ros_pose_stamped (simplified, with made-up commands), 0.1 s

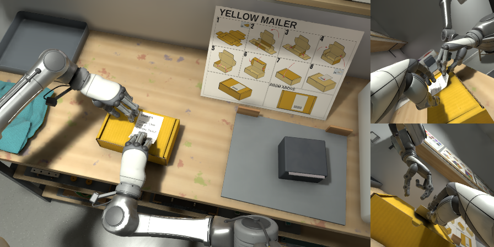R 507 189 95, 82 0 -57, 57 -1 82, 0, tips 17 43 134, 25 55 135, 7 54 135, -11 47 60. L 563 255 113, -3 -36 -93, 6 93 -36, 38, tips 14 -24 134, 26 -78 136, 7 -78 135, -11 -43 71. Base. Camera 166 0 969, 43 8 -90, 22 -98 2
right_pose: {position: {x: 0.5067, y: 0.1894, z: 0.0949}, orientation: {x: 0.629, y: 0.625, z: 0.327, w: 0.326}}
right_gripper: {position: 0.0000}
right_thumb: {thumb_x: 0.0174, thumb_y: 0.0434, thumb_z: 0.1336}
right_index: {index_x: 0.0250, index_y: 0.0547, index_z: 0.1354}
right_middle: {middle_x: 0.0066, middle_y: 0.0541, middle_z: 0.1349}
right_ring: {ring_x: -0.0108, ring_y: 0.0471, ring_z: 0.0602}
left_pose: {position: {x: 0.5627, y: 0.2546, z: 0.1128}, orientation: {x: -0.035, y: -0.982, z: 0.185, w: 0.009}}
left_gripper: {position: 0.0381}
left_thumb: {thumb_x: 0.0141, thumb_y: -0.0237, thumb_z: 0.1343}
left_index: {index_x: 0.0256, index_y: -0.0780, index_z: 0.1355}
left_middle: {middle_x: 0.0070, middle_y: -0.0781, middle_z: 0.1352}
left_ring: {ring_x: -0.0108, ring_y: -0.0434, ring_z: 0.0712}
base: {forward: 0.0000, left: 0.0000, turn_left: 0.000}

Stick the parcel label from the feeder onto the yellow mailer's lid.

right_pose: {position: {x: 0.5063, y: 0.1895, z: 0.0951}, orientation: {x: 0.629, y: 0.626, z: 0.327, w: 0.325}}
right_thumb: {thumb_x: 0.0164, thumb_y: 0.0654, thumb_z: 0.1236}
right_index: {index_x: 0.0223, index_y: 0.0431, index_z: 0.1303}
right_middle: {middle_x: 0.0055, middle_y: 0.0435, middle_z: 0.1289}
right_ring: {ring_x: -0.0108, ring_y: 0.0464, ring_z: 0.0603}
left_pose: {position: {x: 0.5750, y: 0.2505, z: 0.1219}, orientation: {x: -0.032, y: -0.994, z: 0.106, w: 0.003}}
left_gripper: {position: 0.0386}
left_thumb: {thumb_x: 0.0142, thumb_y: -0.0238, thumb_z: 0.1345}
left_index: {index_x: 0.0259, index_y: -0.0773, index_z: 0.1360}
left_middle: {middle_x: 0.0069, middle_y: -0.0783, middle_z: 0.1352}
left_ring: {ring_x: -0.0108, ring_y: -0.0435, ring_z: 0.0713}
